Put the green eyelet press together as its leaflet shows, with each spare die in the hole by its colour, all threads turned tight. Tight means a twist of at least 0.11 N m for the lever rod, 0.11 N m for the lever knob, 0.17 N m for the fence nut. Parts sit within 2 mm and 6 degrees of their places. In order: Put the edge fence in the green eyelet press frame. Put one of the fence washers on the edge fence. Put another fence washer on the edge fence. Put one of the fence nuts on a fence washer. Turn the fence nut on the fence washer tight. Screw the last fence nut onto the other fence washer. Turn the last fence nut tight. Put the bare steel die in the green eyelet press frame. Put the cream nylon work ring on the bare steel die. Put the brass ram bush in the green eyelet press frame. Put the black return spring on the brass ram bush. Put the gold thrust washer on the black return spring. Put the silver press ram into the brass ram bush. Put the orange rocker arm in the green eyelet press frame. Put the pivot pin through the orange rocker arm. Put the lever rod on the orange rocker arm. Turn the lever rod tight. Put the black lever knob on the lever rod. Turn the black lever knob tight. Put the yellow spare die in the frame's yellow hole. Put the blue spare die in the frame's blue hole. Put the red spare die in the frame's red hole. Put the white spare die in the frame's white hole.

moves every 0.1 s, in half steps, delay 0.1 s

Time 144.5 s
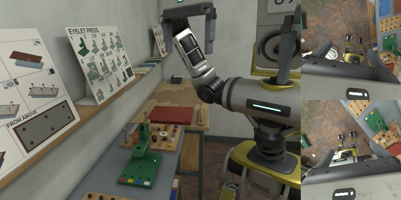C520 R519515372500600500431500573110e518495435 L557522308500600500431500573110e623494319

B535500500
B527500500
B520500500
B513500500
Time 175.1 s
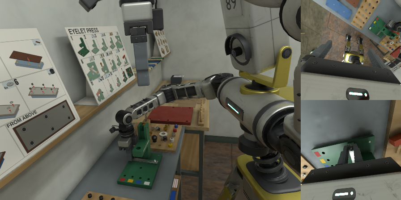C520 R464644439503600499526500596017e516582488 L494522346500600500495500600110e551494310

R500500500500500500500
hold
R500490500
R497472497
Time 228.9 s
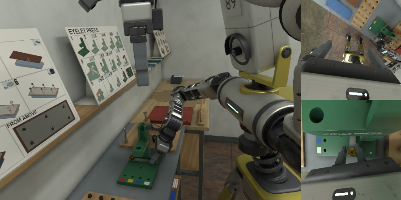C520 R489642431450586504506499600028e532588500 L494522346500600500495500600110e551494310

R528500500
R495500504
R485500504
hold
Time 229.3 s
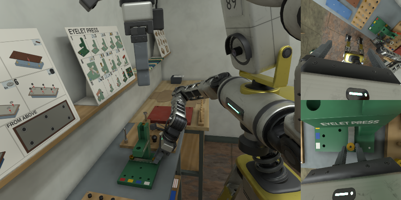C520 R492642431450586503506500600028e534589500 L494522346500600500495500600110e551494310

hold
R500498500500500500472
hold
hold
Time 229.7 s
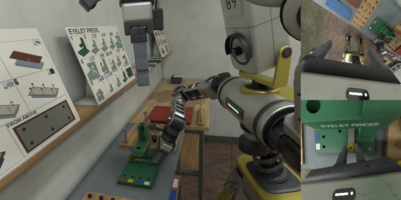C520 R492642431450587503506500600024e534589500 L494522346500600500495500600110e551494310

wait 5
R498500501500524500500
R500500503500550500500
R500500503500562500500
R501500502500564500500e464536447
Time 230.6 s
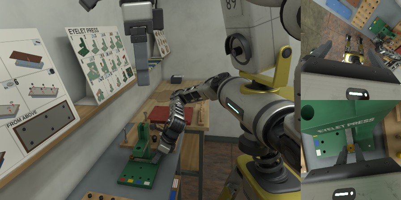C520 R492642432452587514529500596023e531592496 L494522346500600500495500600110e551494310

R501500502500566500500
R501500502500566500500e469526447
R501500502500560500500e464500460
R500500503498550501500e459474472
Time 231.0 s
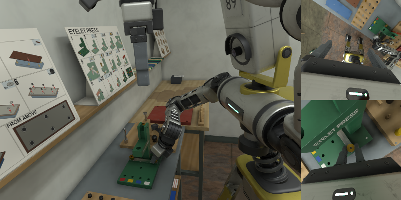C520 R492642432464587534568499573023e524599485 L494522346500600500495500600110e551494310

R500500503500530503500
hold
R500500500500502500500
hold
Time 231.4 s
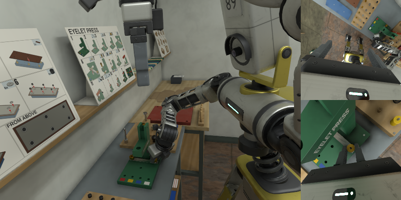C520 R492642432470586540580500560024e518596481 L494522346500600500495500600110e551494310

hold
R500500500500518500500e482480491
R500500500500534500500e469466484
R500500500500536500500e472470482
R502500499500530500500e480482485
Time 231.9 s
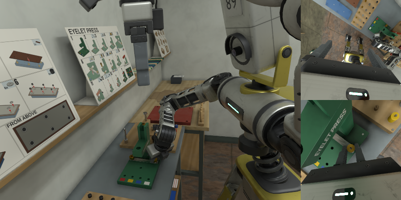C520 R492642432475586544587500550024e515592480 L494522346500600500495500600110e551494310

R502500499500518500500
hold
R500500500
hold
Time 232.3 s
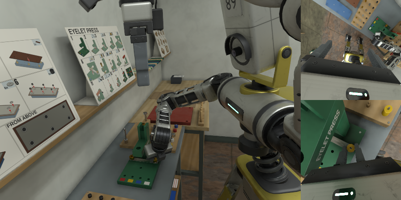C520 R492642432481586547593500537024e513590478 L494522346500600500495500600110e551494310

hold
R500500500500502500510
R500500500500502500508
hold
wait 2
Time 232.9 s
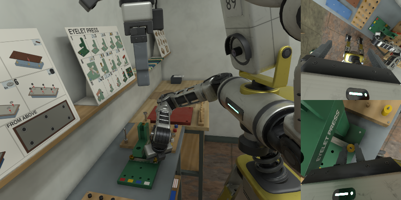C520 R492642432482586547593500537024e513590478 L494522346500600500495500600110e551494310

hold
R503490497497498500500
R508474494493494498500e496478508
R515464508486482493500e505450540
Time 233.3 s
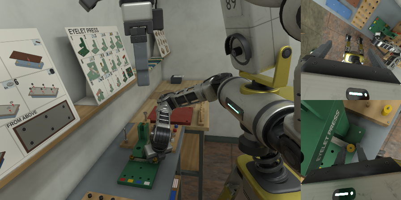C520 R493641432481587546593500537032e513590478 L494522346500600500495500600110e551494310

R523464538476468486500e539434587
R532472567468460480503e586436626
R538478583463454474500e628438633
R538486593463454468500e650440615
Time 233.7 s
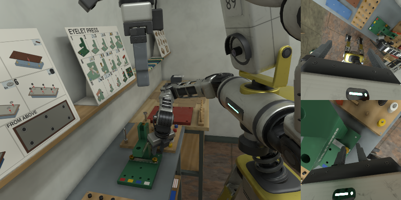C520 R497634439482594528583499555033e521578494 L494522346500600500495500600110e551494310

R536492597465456464500
R536498600465460461500
R536504603467462457500
R534510604470466455503
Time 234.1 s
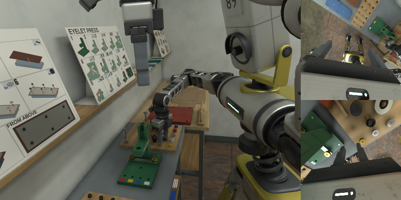C520 R505632459503600499561499579035e551567513 L494522346500600500495500600110e551494310

R531514604472466450500
R528512599475466451500
R524510589479466453500
R521512563488470463500
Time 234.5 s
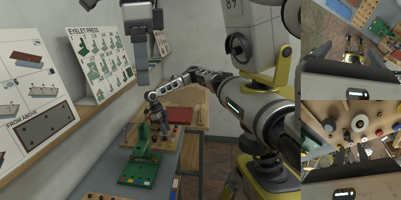C520 R512634481539591483540500592038e556565515 L494522346500600500495500600110e551494310

R519518529496482480500
R514518507501492492500
hold
R502502499500498500500
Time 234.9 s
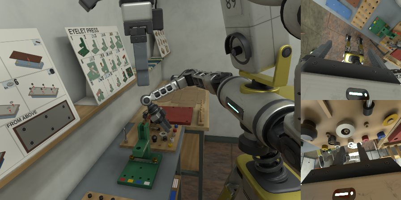C520 R516637490556581484527500596038e551569513 L494522346500600500495500600110e551494310

hold
hold
hold
R509516495
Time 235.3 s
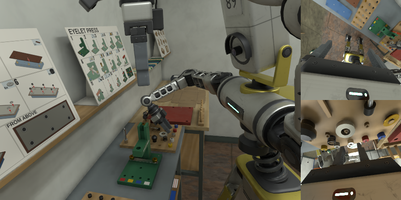C520 R516637489557581484526500596038e551569513 L494522346500600500495500600110e551494310

R519530492
R523534494
R517528496
R510516497
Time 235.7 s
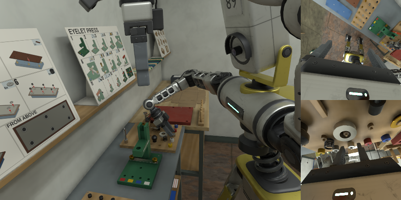C520 R519642488557581484526500596038e552569513 L494522346500600500495500600110e551494310

hold
hold
R500500500500500500462
hold
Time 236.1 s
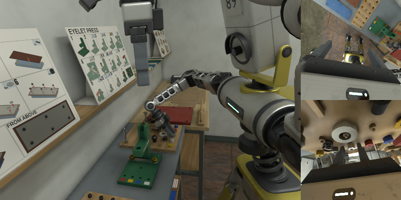C520 R520644488557581484526500596038e552569513 L494522346500600500495500600110e551494310

hold
hold
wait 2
R499482498500496500500
R494462492501492502500
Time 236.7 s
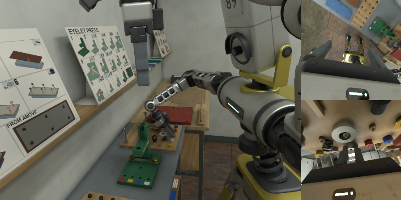C520 R520644488557581485526500597021e552569513 L494522346500600500495500600110e551494310

R482454466502482509500
R472456438503472519500
R470460413502466524500
R474464402502466527500e463498489
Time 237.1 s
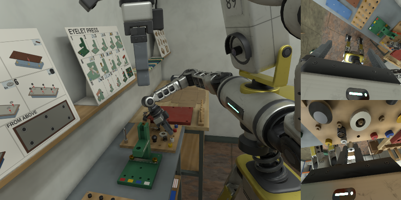C520 R516635479550586495510500599021e551568513 L494522346500600500495500600110e551494310

R480472397500466531500
R484480393497466531500
R485488391495466528500
R482496388494462524500
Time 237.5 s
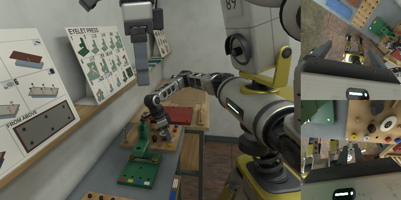C520 R512629456530595505485500599021e542569510 L494522346500600500495500600110e551494310

R478504389494458518500
R470510392495454512500
R460516401497450505500
R449520407502448496500e411518402
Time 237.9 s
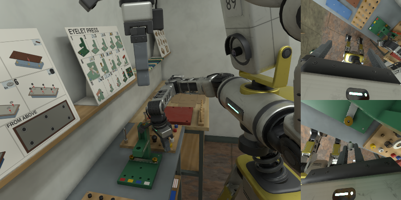C520 R506631433516598509454500589021e524575498 L494522346500600500495500600110e551494310

R435524419508446488500e415510388
R424526430517444483500e424502376
R417526447525444480500e431478367
R410522460529444479500e442458358
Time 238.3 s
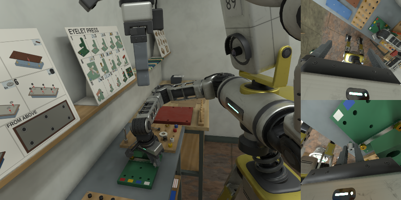C520 R492636416520595525423500563021e506578475 L494522346500600500495500600110e551494310

R409518474534448482500e460456354
R416514486535454486500e481476368
R444508502525466492500
R477506514510480497500
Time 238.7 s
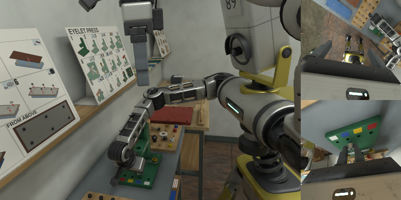C520 R474640411518583553405500532021e497571444 L494522346500600500495500600110e551494310

R494504515503492500500
hold
hold
hold
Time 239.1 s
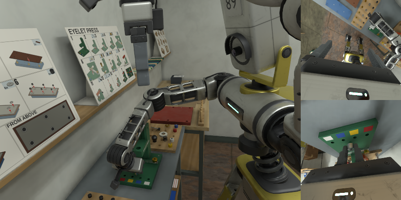C520 R473640413515581557403500526021e497571441 L494522346500600500495500600110e551494310

hold
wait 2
R504500517
R508502535
R511504545
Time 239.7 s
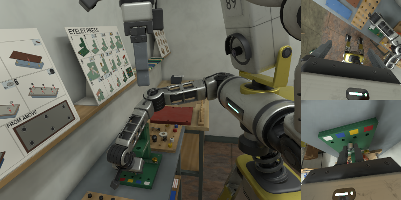C520 R473640414515581557404500526021e497571443 L494522346500600500495500600110e551494310

R514504545
R512502539502500499500
R509502529
R506506516
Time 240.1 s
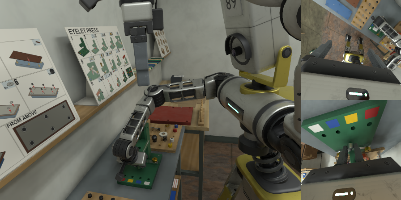C520 R476641424515581557404500526021e498570452 L494522346500600500495500600110e551494310

R502510506
R498514501
R500516500
R500512500
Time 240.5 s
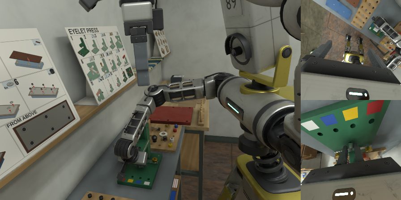C520 R476643426516581557404500526021e498571454 L494522346500600500495500600110e551494310

hold
hold
hold
hold
R500500500500500500511
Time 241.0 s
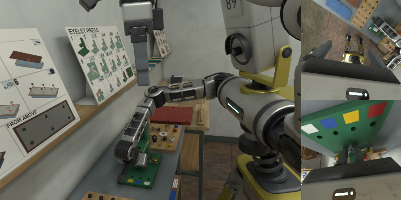C520 R476644426516581557404500526021e498572453 L494522346500600500495500600110e551494310

hold
hold
hold
R498492494
R494476484e497482490
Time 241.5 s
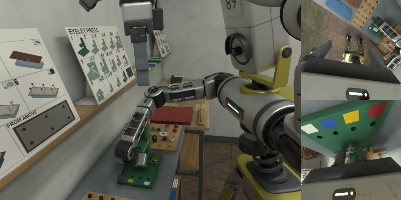C520 R476644426516581557404500526032e498572453 L494522346500600500495500600110e551494310

R505472475500494500500e496472485
R528484474500484500500e494468484
R557492481497476500507e498472504
R580490491496470501500e502478524
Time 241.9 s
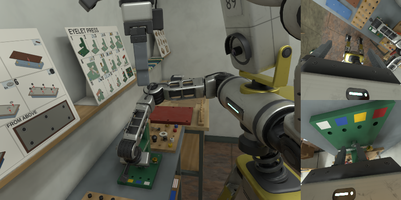C520 R480640421511581558402500519032e497567451 L494522346500600500495500600110e551494310

R589482510493472501509e506480542
R589476533492482499500e510476559
R577470556492492499506
R566468573493502498500
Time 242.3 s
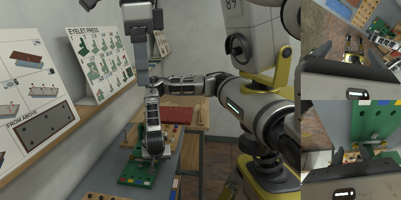C520 R498636425501584554400500501051e499562459 L494522346500600500495500600110e551494310

R550470586494510499505
R538476593494514499500
R525482599497518500505
R516486604500520500500
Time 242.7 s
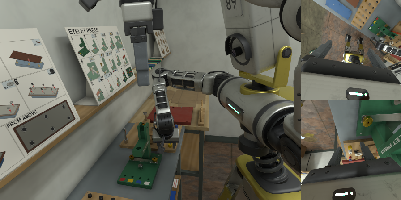C520 R508630443504587550400500508061e507557480 L494522346500600500495500600110e551494310

R509492605502520499503
R501500605504522499500e577496571
R492508603509522498500
R483518602510520497500
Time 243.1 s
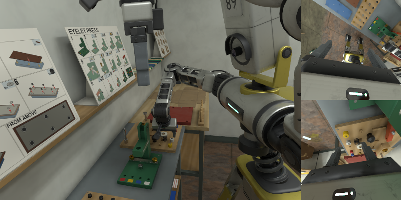C520 R509629465512586550403500524064e524556499 L494522346500600500495500600110e551494310

R478528596513516497500
R475536586515514496500
R480536566515510496500
R490534545
